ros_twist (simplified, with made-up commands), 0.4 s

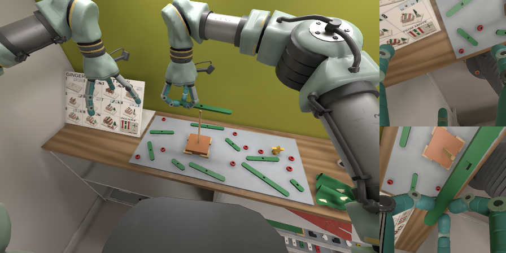R 512 79 241, -7 1 -100, -99 13 7, 19, tips 0 -21 132, 13 10 130, -13 10 130. L 506 310 253, 0 0 -100, 0 -100 0, 142, tips 0 82 147, 71 -41 147, -71 -41 147. Base. Camera 106 11 567, 69 7 -72, 11 -99 0

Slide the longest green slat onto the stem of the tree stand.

right_twist: {linear: {x: 0.018, y: 0.002, z: -0.046}, angular: {x: -0.03, y: -0.05, z: 0.00}}
right_gripper: {position: 0.005}
right_thumb: {thumb_x: 0.000, thumb_y: 0.000, thumb_z: 0.000}
right_index: {index_x: 0.000, index_y: 0.000, index_z: 0.000}
right_middle: {middle_x: 0.000, middle_y: 0.000, middle_z: 0.000}
left_twist: {linear: {x: 0.000, y: 0.000, z: 0.000}, angular: {x: 0.00, y: 0.00, z: 0.00}}
left_gripper: {position: 0.142}
left_thumb: {thumb_x: 0.000, thumb_y: 0.000, thumb_z: 0.000}
left_index: {index_x: 0.000, index_y: 0.000, index_z: 0.000}
left_middle: {middle_x: 0.000, middle_y: 0.000, middle_z: 0.000}
cmd_vel: {linear: {x: 0.000, y: 0.000}, angular: {z: 0.000}}
